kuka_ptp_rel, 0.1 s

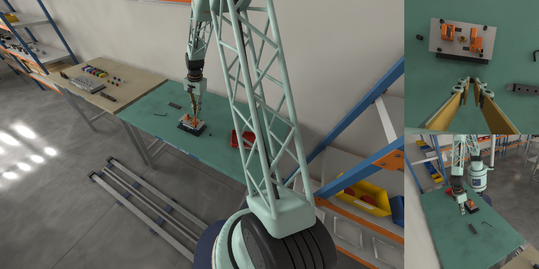R joints 5 43 100 0 37 48, 823 -63 44, 1 0 -100, 79 61 0, 14. Torso joints 77. Base. Head -21 48. Camera 53 182 686, 63 -24 -74, -35 -94 0

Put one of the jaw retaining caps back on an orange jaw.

PTP_REL {A1 -0.73, A2 -1.47, A3 0.98, A4 0.02, A5 0.49, A6 0.71}
GRIP(9.5)
